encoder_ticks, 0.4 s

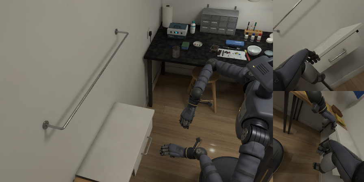R joints 73 39 -89 121 68 -54 11, 404 -14 177, -1 -3 -100, 29 96 -3, 34, tips 15 22 125, 21 72 126, 4 72 125, -13 71 121, -27 74 109. L joints 13 61 -48 131 -19 -57 79, 490 228 157, 52 -2 -85, -85 4 -53, 50, tips 15 -15 124, 21 -79 125, 4 -79 125, -13 -79 122, -28 -82 110. Torso joints 632. Base. Camera 321 1063 1458, 28 -68 -68, -94 -33 -6
2883,2491,1032,3421,2820,1439,2172,34,15,22,125,21,72,126,4,72,125,-13,71,121,-27,74,109,2199,2738,1497,3533,1830,1404,2951,50,15,-15,124,21,-79,125,4,-79,125,-13,-79,122,-28,-82,110,632,0,0,2048

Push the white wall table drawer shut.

done
